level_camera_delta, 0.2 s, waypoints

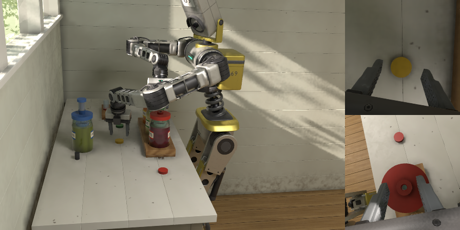R -24 533 1559, 6 87 -50, -99 0 -12, 46. L -213 700 1631, 1 97 26, 100 0 -6, 64. Base. Camera 750, 2 34 94, 100 -5 0

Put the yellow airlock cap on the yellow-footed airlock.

R500500500 L500508499 B500500500
